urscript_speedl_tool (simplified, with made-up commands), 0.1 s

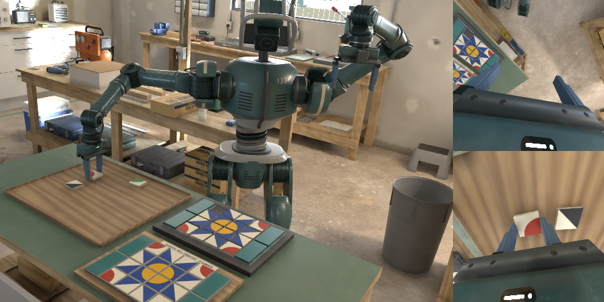R -446 714 1497, -1 100 0, -51 0 -86, 47. L 414 291 1354, 0 100 -1, 100 0 5, 110. Base. Camera 750, 3 37 93, 100 -7 0

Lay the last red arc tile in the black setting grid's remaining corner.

right: speedl(in_tool([0.207, -0.031, -0.120, 0.01, 0.00, 0.49]), a=5)
right: rq_move(157)
left: speedl(in_tool([0.000, 0.000, 0.000, 0.00, 0.00, 0.00]), a=5)
left: rq_move(0)
set_base([0.000, 0.000, 0.00])
